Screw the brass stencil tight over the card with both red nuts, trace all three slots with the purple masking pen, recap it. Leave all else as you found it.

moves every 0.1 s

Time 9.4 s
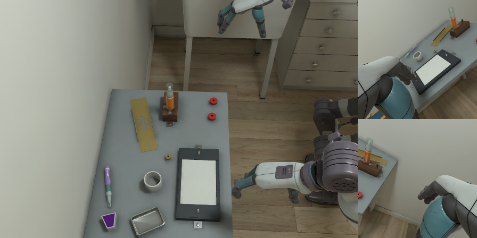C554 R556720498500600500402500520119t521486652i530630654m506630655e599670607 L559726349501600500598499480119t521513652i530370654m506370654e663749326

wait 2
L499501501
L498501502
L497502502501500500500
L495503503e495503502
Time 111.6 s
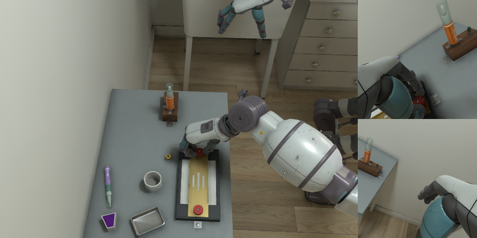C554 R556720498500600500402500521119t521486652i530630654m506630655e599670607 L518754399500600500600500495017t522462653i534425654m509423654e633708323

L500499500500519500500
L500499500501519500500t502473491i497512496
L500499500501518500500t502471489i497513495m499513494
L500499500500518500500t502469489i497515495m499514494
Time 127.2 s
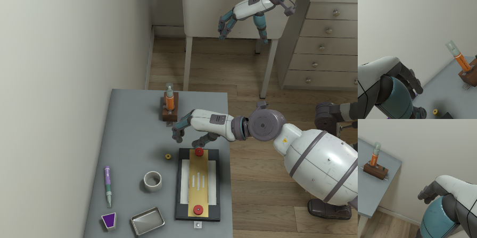C554 R556720488500600500402500520119t521486652i530630654m506630655e599670597 L510734394456590502587543475030t521467654i533417654m509417655e644699310

B493531500
B493533500
B493535500
B492537500
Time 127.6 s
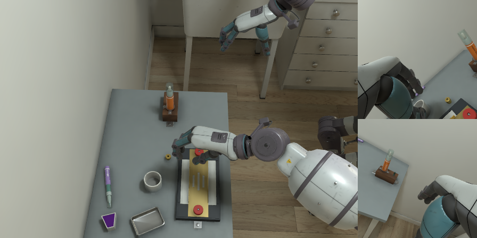C554 R556720472500600500402500520119t521486652i530630654m506630655e599670579 L510734378456590502587543475030t521467654i533417654m509417655e644699292

B492538500
B492538500
B492537500
B492536500
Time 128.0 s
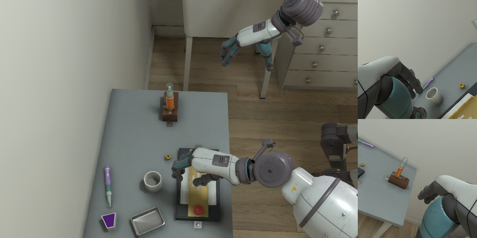C554 R556720457500600501402500521119t521486652i530630654m506630655e599670566 L510734363456590502587543475030t521467654i533417654m509417655e644699279

B493534500
B493531500
B494528500
B495525500
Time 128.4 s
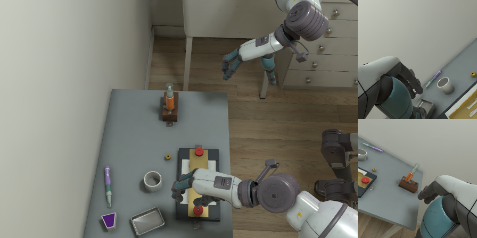C554 R556720443500600501402500521119t521486652i530630654m506630655e599670552 L510734349456590502587543475030t521467654i533417654m509417655e645699265

B496521500
B496517500
B497512500
B498507500
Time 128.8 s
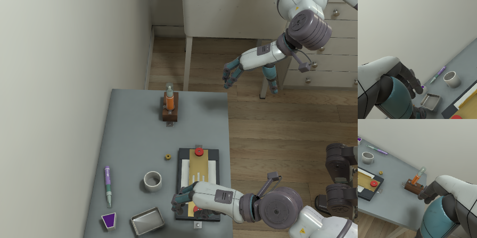C554 R556720435500600501402500521119t521486652i530630654m506630655e599670544 L510734341456590502587543475030t521467654i533417654m509417655e645699257

hold
hold
hold
hold
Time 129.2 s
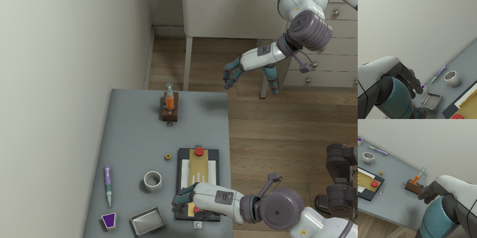C554 R556720435500600500402500521119t521486652i530630654m506630655e600670544 L510734341456590502587543475030t521467654i533417654m509417655e645699257

hold
hold
hold
hold
Lt501499500i500499500
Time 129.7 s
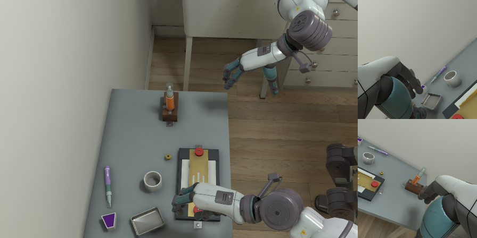C554 R556720435500600500402500521119t521486652i530630654m506630655e599670544 L510734341456590502587543475030t521467654i533417654m509417655e645699257

Lt522492500i502482502m500492502
Lt551468488i503452497m500473505
Lt560446469i504426479m499434498
Lt539431451i502430465m498417480
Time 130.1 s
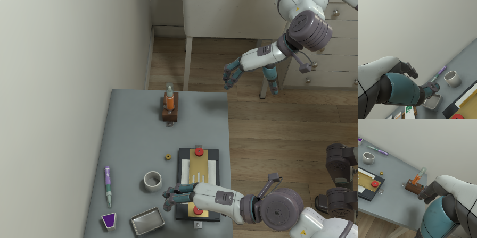C554 R556720434500600500402500521119t521486652i530630654m506630655e599670544 L510734340456590502587543475047t582427634i537353644m509367659e645699257

Lt503435448i500459472m497429468
Lt484458467i500482484
Lt492484485m499488489
Lt496500502i495513513m499510507
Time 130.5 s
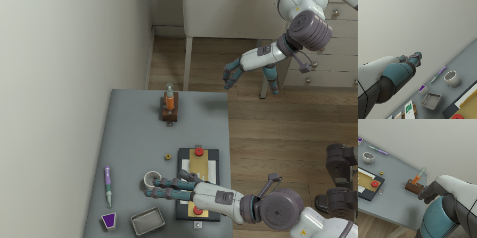C554 R556720434500600500402500521119t521486652i530630654m506630655e600670544 L510734340456590502587543475035t578375592i537325622m507314630e645699257

Lt497518512i488551533m499558526
Lt485535517i488589533m500611503
Lt471549509i495590517m502610456
Lt462551495i500564500m503565443
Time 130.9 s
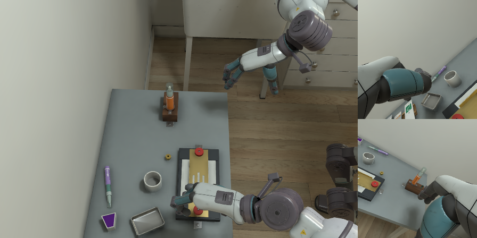C554 R556720435500600500402500521119t521486652i530630654m506630655e600670544 L510734340456590502587543475000t554417609i525420658m507439618e645699257

Lt470535492i501530495
Lt484516494i500510497m501503490
Lt491504495i501506498m500501494
L499500501t498502499i501506498m500500495
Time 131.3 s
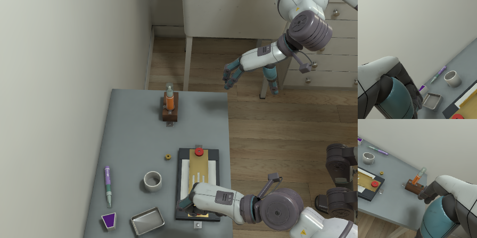C554 R556720435500600500402500521119t521486652i530630654m506630655e600670544 L510734340456590502587543475000t531443601i526439654m508446595e645699257

L494501503t498502498i501503499
L486503506499501500500t499502499i500502500m500500499
L473507512498503500500t499501499
L462510518498504500500
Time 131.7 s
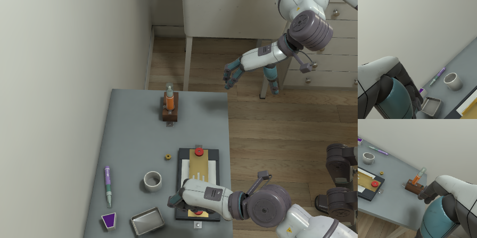C554 R557719434500600501402500521119t521486652i530630654m506630655e599670544 L502736344456590502586543472000t530445600i526441653m508445593e637705259

L454512521498504501500
L451511523498505501500
L451510524497505501500e450533528
L451510524497505501500e453528530
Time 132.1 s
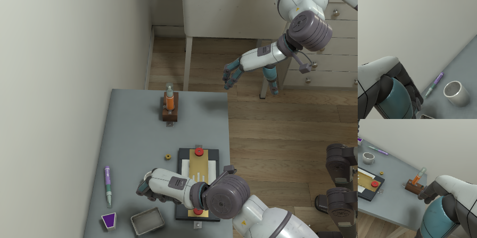C554 R556720434500600501402500521119t521486652i530630654m506630655e599670544 L481741354456590502583542464000t530445600i526442653m508445593e616722269

L450510524497504502500e456523531
L451512523497504502500
L454511521497504501500
L460508518498504501500
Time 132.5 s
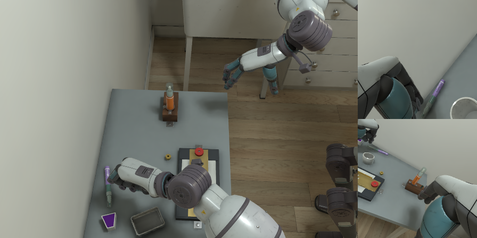C554 R556720435500600501402500521119t521486652i530630654m506630655e599670544 L461746364456590502581540457000t530445600i526442653m508445593e598731283

L472506513499503502500
L483503508
L492501502499500501500
hold
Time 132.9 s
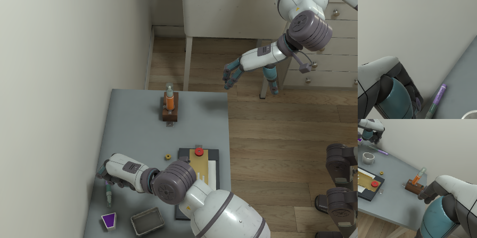C554 R556720434500600501402500521119t521486652i530630654m506630655e599670544 L454747367455589501579541454000t530445600i526442653m508445593e591733290

hold
hold
L495504500
L489509501
L484513501
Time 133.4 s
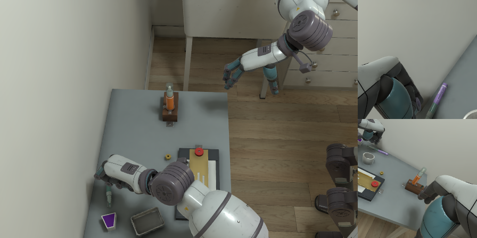C554 R557720434500600500402500521119t521486652i530630654m506630655e600670544 L452749367455589501579541454000t530445600i526442653m508445593e590734291

L483514501
L488514500
L495514501
L499513500
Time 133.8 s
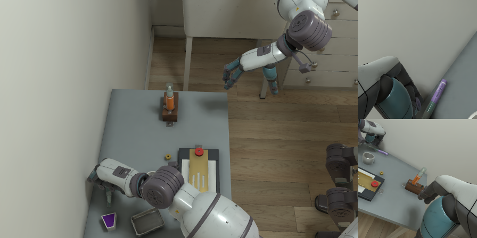C554 R556720435500600500402500521119t521486652i530630654m506630655e599670544 L447755368455589501579541454000t530445600i526442653m508445593e588736295

L500513500e502502499
L502511500
L504507501
L506503501
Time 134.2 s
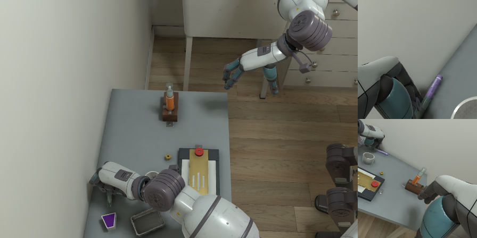C554 R556720434500600500402500520119t521486652i530630654m506630655e599670544 L448759368454589501579541455000t530445600i526439654m508445593e589737294

L507503502
L508503502
L508504503
L508505503
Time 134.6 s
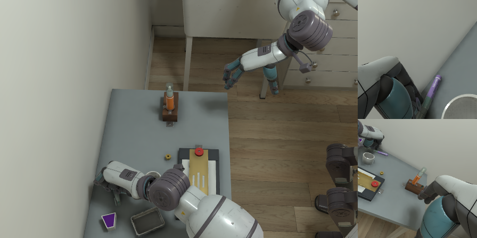C554 R557720435500600500402500521119t521486652i530630654m506630655e600670544 L451759368455589501579541455000t530445600i526441653m508445593e590738292

L507501502
L507498501
L505495500
L501490500
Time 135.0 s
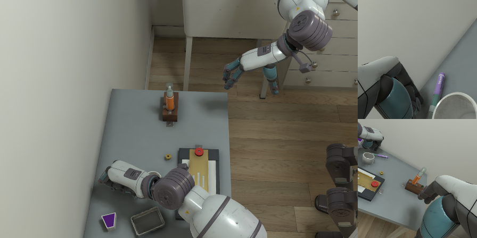C554 R557720435500600500402500521119t521486652i530630654m506630655e600670544 L454759369455589501579541455000t530445600i526441653m508445593e592738291

L499485501
L501481501
L505478501
L508477499
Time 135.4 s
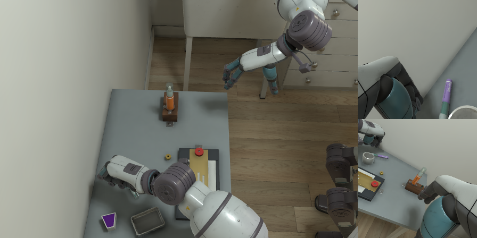C554 R556720435500600500402500521119t521486652i530630654m506630655e599670544 L455751369455589501579541454000t530445600i526441653m508445593e591735291

L509480499
L507489500
hold
hold
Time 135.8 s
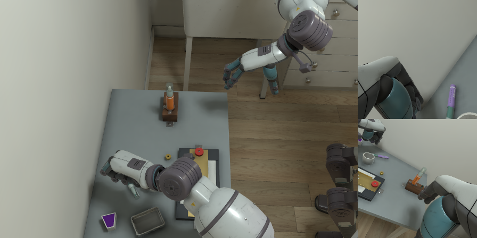C554 R557720435500600500402500521119t521486652i530630654m506630655e600670544 L457745369455589501579541455000t530445600i526441653m508445593e592733289

hold
L500500501501498499500
L501499502502495498500e496498503
L501500504502489495500
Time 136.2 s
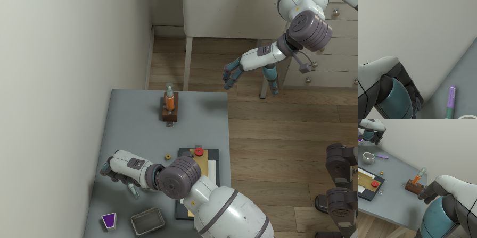C554 R556720434500600500402500521119t521486652i530630654m506630655e599670544 L457746369457590501582540460000t530445600i526441653m508445593e590733291

L502500507503485493500
L502500509504482492500
L502500509504479491500
L502500509504479490500
